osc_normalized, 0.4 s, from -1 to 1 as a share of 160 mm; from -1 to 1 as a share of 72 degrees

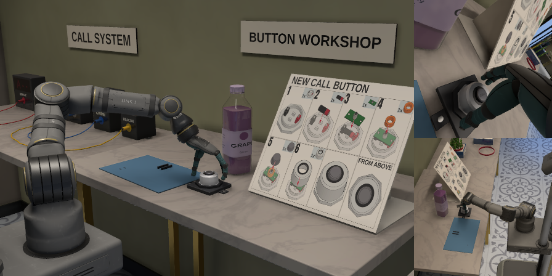R 507 -69 42, 1 -1 -100, 40 -92 1, 78, tips 13 -6 104, 20 84 105, 5 84 106. Base. Camera -470 -984 513, 70 66 -26, 68 -73 -1

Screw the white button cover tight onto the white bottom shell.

[-0.032, 0.008, 0.337, 0.009, 0.009, 0.000, -0.95, 0.000, 0.000, 0.000, 0.000, 0.000, 0.000, 0.000, 0.000, 0.000, 0.000, 0.000, 0.000]
